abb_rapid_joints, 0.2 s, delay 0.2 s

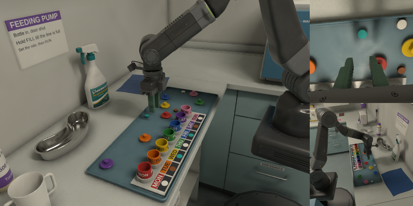R joints -35 39 86 0 54 26, 506 234 941, 0 0 -100, 15 -99 0, 27. Torso joints 471. Camera 72 831 1371, 51 -71 -49, -83 -56 -5
MoveAbsJ [-35.0,39.3,86.2,0.2,54.3,26.2], vmax, fine, tool0;
g_MoveTo 26.7;
Set_torso [470.8];

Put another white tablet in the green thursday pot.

MoveAbsJ [-26.0,42.7,82.2,-0.1,54.8,17.5], vmax, fine, tool0;
